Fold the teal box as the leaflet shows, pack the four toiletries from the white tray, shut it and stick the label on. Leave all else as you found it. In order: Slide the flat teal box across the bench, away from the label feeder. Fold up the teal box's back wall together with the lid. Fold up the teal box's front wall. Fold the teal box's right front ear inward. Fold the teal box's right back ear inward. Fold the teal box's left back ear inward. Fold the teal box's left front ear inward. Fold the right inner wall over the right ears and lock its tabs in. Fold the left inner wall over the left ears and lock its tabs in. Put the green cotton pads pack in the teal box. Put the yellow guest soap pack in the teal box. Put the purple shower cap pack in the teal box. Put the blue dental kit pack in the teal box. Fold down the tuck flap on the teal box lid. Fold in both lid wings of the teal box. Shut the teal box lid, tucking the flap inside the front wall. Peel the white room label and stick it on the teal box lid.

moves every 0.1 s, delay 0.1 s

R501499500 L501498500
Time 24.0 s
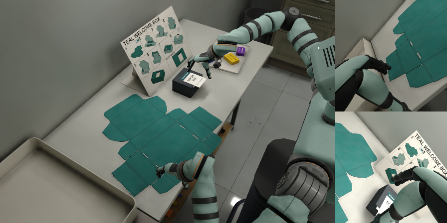C547 R529696494500600500414500550081t513490603i518589604m503590605e617644515 L501718377500600500586500449081t513510603i518411604m503410605e533708301

Le501511508
Le504526518
Le507534526
Le508534530
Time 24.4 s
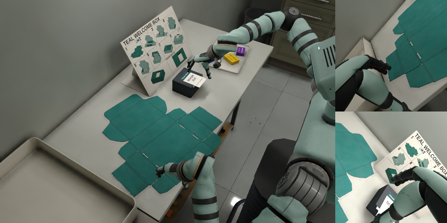C547 R529696494500600500414500550081t513490603i518589604m503590605e617644515 L501718377500600500586500449081t513510603i518411604m503410605e534713304

Le508531532
Le507525529
hold
hold
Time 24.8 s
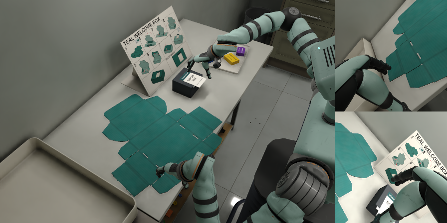C547 R529696494500600500414500550081t513490603i518589604m503590605e617644514 L501718378500600500586500449081t513510603i518411604m503410605e538726317

L501499499
hold
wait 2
R500500496498501501500
R499502490493501502500
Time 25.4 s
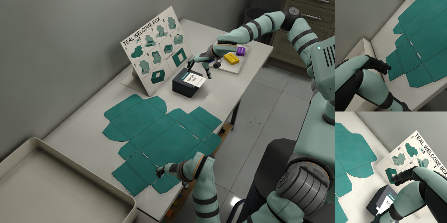C547 R529696494500600500414500550081t513490603i518589604m503590605e617644514 L501718377500600500586500449081t513510603i518411604m503410605e538727318

R497505484488502502500e497506501
R495506477483504503500e495506500
R493508470477506504500e494507500 Le500503504
R492507463471509504500e493509500
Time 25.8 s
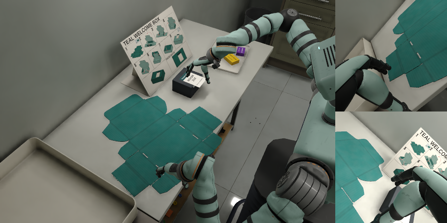C547 R528699486497598483416507553081t513490603i518589604m503590605e616646515 L501718377500600500586500449081t513510603i518411604m503410605e538727317

R491504458465511503500e492513501
R490501453459514502500e491517501
R489496452453517500500e491519501
R488490453448520497500e492519501
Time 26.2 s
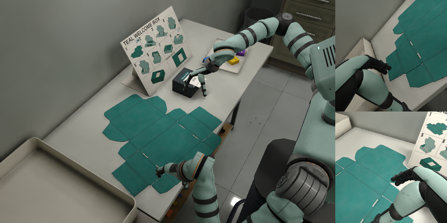C547 R523701466486577438425532557081t513490603i518589604m503590605e613651515 L501718377500600500586500449081t513510603i518411604m503410605e538727318

R486483457443524493500e492522501
R484477464437526489500e491525500
R481475476433528485500e492527500
R479475490429529481500e492530499
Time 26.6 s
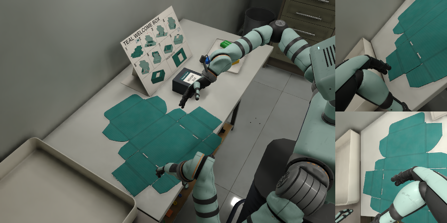C547 R515692447462510408448580530081t513490603i518589604m503590605e609659515 L500718377500600500586500449081t513510603i518411604m503410605e538727318

R477478504426530477500e494532499
R476483518423530475500e495532498
R478489527420530477500e495531497
R482492535420530480500e494528495
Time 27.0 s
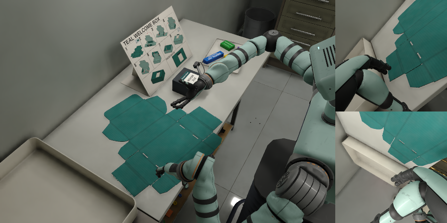C547 R503682449420452463475582448081t513490603i518589604m503590605e606671514 L500718377500600500586500449081t513510603i518411604m503410605e538727318

R488495538422529483500e495523495
R496499537426528487500e494518494
R503507534430529490500e493516494
R510516530434529492500e493515493
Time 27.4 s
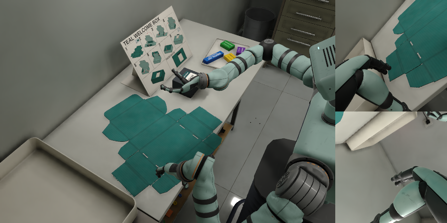C547 R497681468413485546453498412081t513490603i518589604m503590605e604680513 L500718377500600500586500449081t513510603i518411604m503410605e538727318

R516523525440529493500e494515493
R521526520446530494500e494514493
R526527513453530494500e494513493
R528524508460528495500e495512493
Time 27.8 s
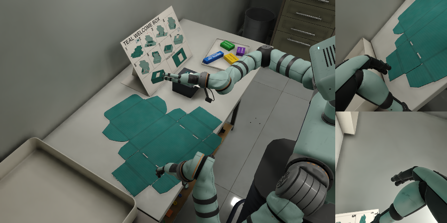C547 R503693480441550563422446470081t513490603i518589604m503590605e602687510 L500718377500600500586499449081t513510603i518411604m503410605e538727318

R528521504467527495500e495511493
R528517502474525496500e495510493
R527513501479522496500e496510494
R524509500484519497500e496509495
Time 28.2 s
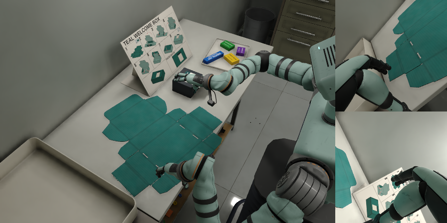C547 R516704482468583546418452531081t513490603i518589604m503590605e601691508 L500718377500600500586500449081t513510603i518411604m503410605e538727318

R521505499488516498500e496508495
R517502499491513498500e497507495
R514500499493510499500e498505495
R511499499495508500500e498504497
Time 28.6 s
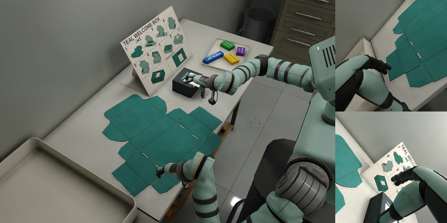C547 R525708481481592534428464559081t513490603i518589604m503590605e600695506 L500718377500600500586500449081t513510603i518411604m503410605e538727318

R509499499497506500500
R506499499
R503499499499502500500
hold
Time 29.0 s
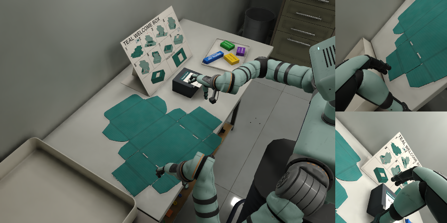C547 R528708481484594531433467566081t513490603i518589604m503590605e599697505 L500718377500600500586500449081t513510603i518411604m503410605e538727318

R502498500
hold
hold
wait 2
R502497500
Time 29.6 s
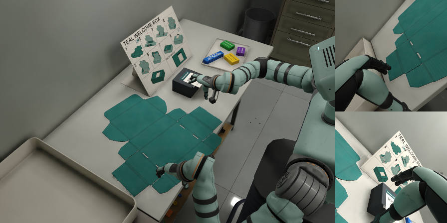C547 R529708481485594530434467567081t513490603i518589604m503590605e599697505 L500718377500600500586500449081t513510603i518411604m503410605e538727318

R503497500
hold
R502498499
hold
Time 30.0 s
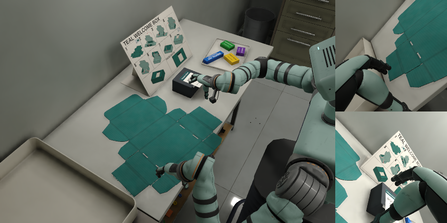C547 R529708481484594530434467567081t513490603i518589604m503590605e599697505 L500718377500600500586500449081t513510603i518411604m503410605e538727318

hold
R492514507 L486502513501502503500e499504514
R482530515 L471505525502504506500e499511532
R478536519 L465506530502504507500
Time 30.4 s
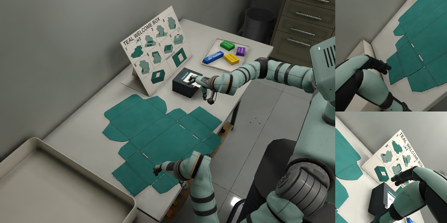C547 R526712483485594530434468568081t513490603i518589604m503590605e600698505 L496719381498600501585502448081t513510603i518411604m503410605e538728320

R478536519500499500500 L464507530503504507500
R480535519e500499500 L464506529503505507500
R482535519e499500499 L465506529503505507500
R485534522e500503498 L466506529503505508500
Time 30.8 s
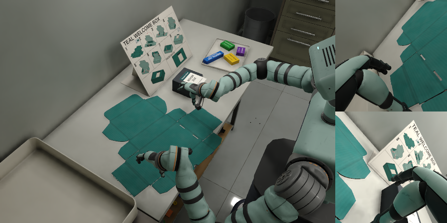C547 R516729491485594530433468567081t513490603i518589604m503590605e600699505 L479723394489599504581511442081t513510603i518411604m503410605e536731334

R488533523e500504498 L465507529503505508500
R494520515 L464506529503504508500
R499506505 L464506529503504507500
L465506529503505507500
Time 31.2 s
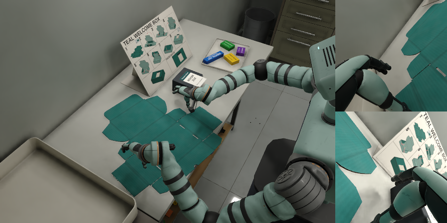C547 R512741499485594530433468567081t513490603i518589604m503590605e601700504 L463726407480598509575521437081t513510603i518411604m503410605e532728342

L465507528503505508500
L465510527503504507500
L466514526503503506500
L469522522502502504500
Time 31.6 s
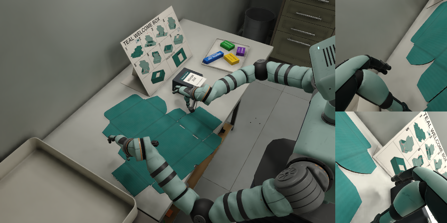C547 R512740498485594530433468567081t513490603i518589604m503590605e601700504 L447731419473595514568530433081t513510603i518411604m503410605e526722350

L474527516
L485518508501500502500
hold
hold
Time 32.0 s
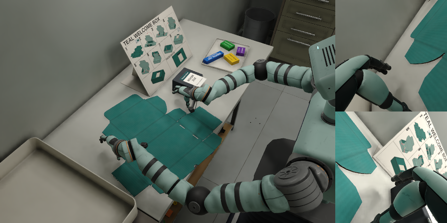C547 R511741499485594530433468567081t513490603i518589604m503590605e601700504 L437741425470594516567532433081t513510603i518411604m503410605e523716357

hold
hold
hold
R500499500
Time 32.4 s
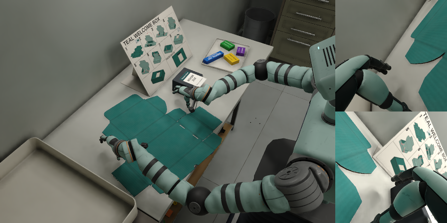C547 R512741499485594530433468567081t513490603i518589604m503590605e601700504 L437741425470594516566533433081t513510603i518411604m503410605e523716357

L502497500
hold
hold
hold
R501500500 L501499500
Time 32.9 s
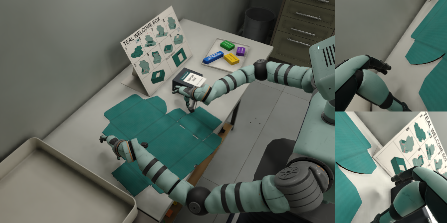C547 R511741499485594530433468567081t513490603i518589604m503590605e601700504 L437740425470594516566533433081t513510603i518411604m503410605e523716357

R501502500 L501501500
R501503499 L502502500
R501503499 L502503499
R501503500 L501503499
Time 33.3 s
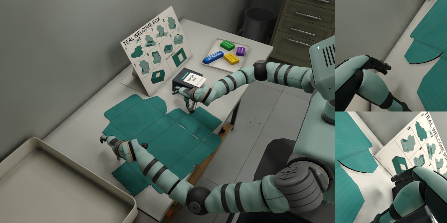C547 R511742498485594530433468567081t513490603i518589604m503590605e601701504 L437742426470594516566533433081t513510603i518411604m503410605e523716358

R501503500 L501503499
R501503500 L502503500
R502504500 L502504500
R501498500 L501498500
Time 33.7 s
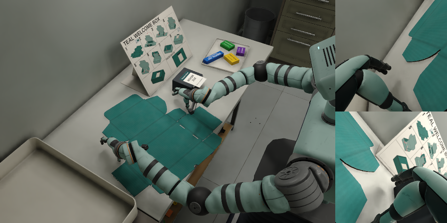C547 R511743498485594530433468567081t512490603i518589604m503590605e601701503 L438743425470594516566533433081t512510603i518411604m503410605e523717358

R501498500
hold
hold
hold
